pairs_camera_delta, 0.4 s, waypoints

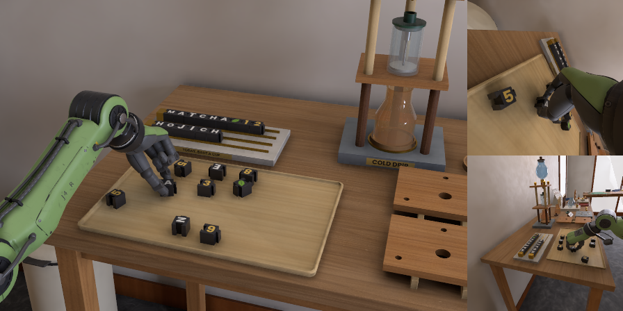R -123 50 1085, 42 81 41, 10 -49 87, 11, tips 15 28 124, 15 64 125, 6 43 71, -10 40 63. Base. Camera 596, 0 -87 -49

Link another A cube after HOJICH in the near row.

position x=+1 y=+1 z=+1 rotation rx=+4.2 ry=+10.5 rz=+22.6 grip=-11 thumb thumb_x=+0 thumb_y=+2 thumb_z=+0 index index_x=+0 index_y=-2 index_z=+0 middle middle_x=+0 middle_y=+0 middle_z=-1 ring ring_x=+0 ring_y=+1 ring_z=-2 | base forward=+0 left=+0 turn_left=+0.0
